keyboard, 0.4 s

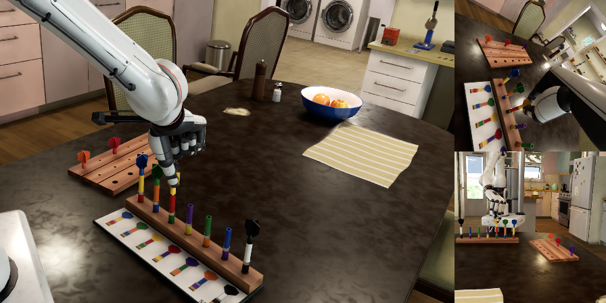R -65 498 852, 17 98 6, 2 -7 100, 0, tips 21 53 176, 23 77 178, 9 64 90, -15 61 79, -31 60 72. Camera 659, 5 45 89, 99 -11 0

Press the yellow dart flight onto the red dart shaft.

> f10 s1
